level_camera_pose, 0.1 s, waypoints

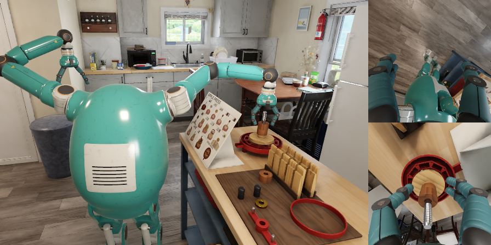R 400 424 1108, 0 100 1, -98 0 21, 66, tips 0 -42 145, 12 41 147, -12 41 147. L -591 267 1255, 0 100 0, 76 0 65, 126, tips 0 75 145, 12 -74 147, -12 -74 147. Base. Camera 605, 0 36 93, 100 -1 0
R600606527500600501402500521066t500500500i500500500m500500500 L352567564500600500576500565126t500500500i500500500m500500500 B500500500

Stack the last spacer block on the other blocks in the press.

R596606515500600501407500537067t500501500
